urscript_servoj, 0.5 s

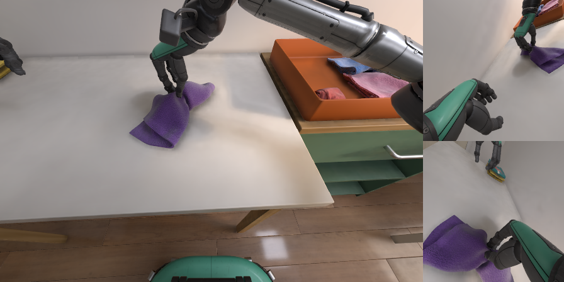R joints 112 22 -77 92 86 -63 7, 573 93 858, 3 5 -100, 45 89 5, 5, tips 19 32 125, 22 53 126, 8 52 127, -13 48 122, -27 49 109. L joints 15 80 37 106 103 -79 -18, 516 403 928, 12 -9 -99, -84 52 -15, 40, tips 15 -20 124, 21 -74 125, 4 -74 125, -13 -75 122, -28 -77 109. Torso joints 80. Base. Head 0 32. Camera 246 0 1086, 59 0 -81, 0 -100 0
servoj([1.9474, 0.3917, -1.3516, 1.6072, 1.4936, -1.0965, 0.1262]) # right
rq_move(241) # right
set_thumb([0.019, 0.032, 0.125]) # right
set_index([0.022, 0.053, 0.126]) # right
set_middle([0.008, 0.052, 0.127]) # right
set_ring([-0.013, 0.048, 0.122]) # right
set_little([-0.027, 0.049, 0.109]) # right
servoj([0.2586, 1.3890, 0.6541, 1.8461, 1.7982, -1.3796, -0.3118]) # left
rq_move(149) # left
set_thumb([0.015, -0.020, 0.124]) # left
set_index([0.021, -0.074, 0.125]) # left
set_middle([0.004, -0.074, 0.125]) # left
set_ring([-0.013, -0.075, 0.122]) # left
set_little([-0.028, -0.077, 0.109]) # left
set_torso([0.080])
set_base([0.000, 0.000, 0.0000])
set_head([-0.0014, 0.5589])

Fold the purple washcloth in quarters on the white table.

servoj([1.9218, 0.4993, -1.2766, 1.6723, 1.5824, -1.1055, -0.0041]) # right
rq_move(254) # right
set_thumb([0.020, 0.069, 0.107]) # right
set_index([0.018, 0.030, 0.115]) # right
set_middle([0.005, 0.038, 0.120]) # right
set_ring([-0.012, 0.048, 0.121]) # right
set_thumb([0.015, -0.019, 0.124]) # left
set_index([0.021, -0.075, 0.125]) # left
set_middle([0.005, -0.074, 0.125]) # left
set_ring([-0.013, -0.076, 0.122]) # left
set_base([0.000, 0.000, -0.0002])
